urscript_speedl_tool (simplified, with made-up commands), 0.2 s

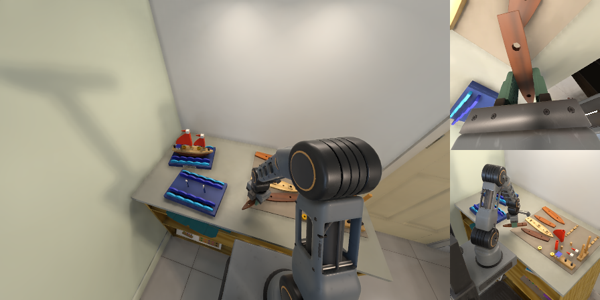R 146 671 335, 0 100 0, 58 0 -82, 29. Base. Camera 1556, 0 71 70, 100 0 0

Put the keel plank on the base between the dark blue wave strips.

speedl(in_tool([-0.127, -0.170, -0.049, -0.01, 0.04, -1.66]), a=5)
rq_move(255)
set_base([0.000, 0.000, 0.00])
